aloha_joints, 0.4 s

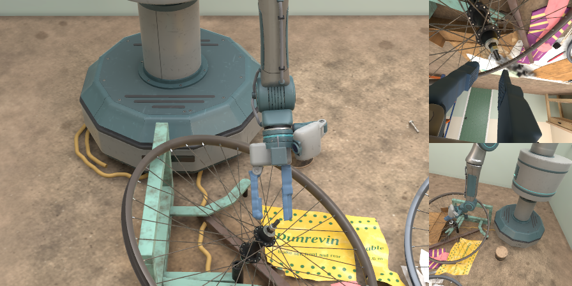R joints -33 102 71 31 -42 5, 611 273 278, 73 7 -68, 2 99 12, 42. Torso joints 10. Camera 1488 171 1285, -73 -3 -68, -2 100 -2
[-0.573, 1.775, 1.246, 0.543, -0.727, 0.083, 0.46, 0.010]

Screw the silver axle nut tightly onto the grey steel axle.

[-0.571, 1.737, 1.245, 0.629, -0.630, 0.275, 0.50, 0.010]
